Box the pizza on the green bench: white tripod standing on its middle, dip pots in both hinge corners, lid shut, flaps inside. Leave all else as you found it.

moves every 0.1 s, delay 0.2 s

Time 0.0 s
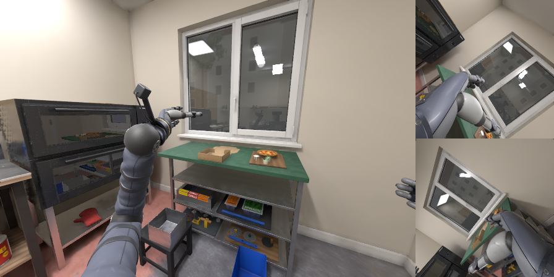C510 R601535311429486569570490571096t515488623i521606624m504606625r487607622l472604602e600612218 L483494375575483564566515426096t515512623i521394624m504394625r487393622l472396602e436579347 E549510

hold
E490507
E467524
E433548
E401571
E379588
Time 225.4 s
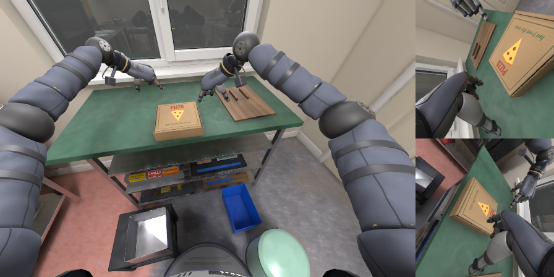C546 R505570380510594533401509505071t515488623i515605624m506543575r490540566l479539559e581548317 L434572408491588546402500481070t515512623i515398625m506456574r490460566l478461560e402544308 E500546

hold
hold
hold
hold
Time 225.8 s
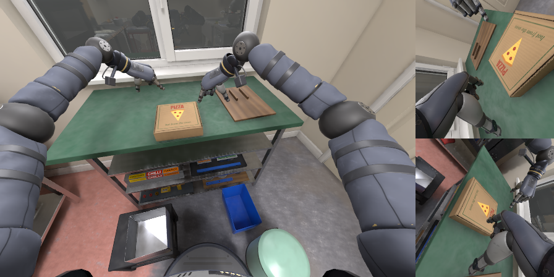C546 R505570380510594533401509505071t515488623i515605624m506543575r490540566l479539559e581548317 L434572408491588546402500481070t515512623i515398625m506456574r490460566l478461560e402544308 E500546

hold
hold
hold
hold
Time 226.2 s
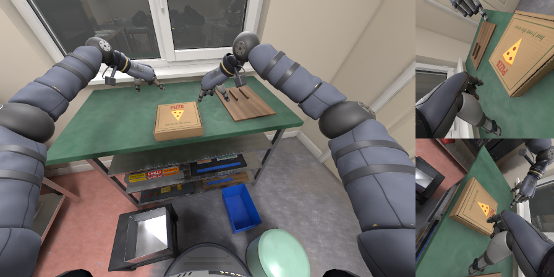C546 R505570380510594533401509505071t515488623i515605624m506543575r490540566l479539559e581548317 L434572408491588546402500481070t515512623i515398625m506456574r490460566l478461560e402544308 E500546

done
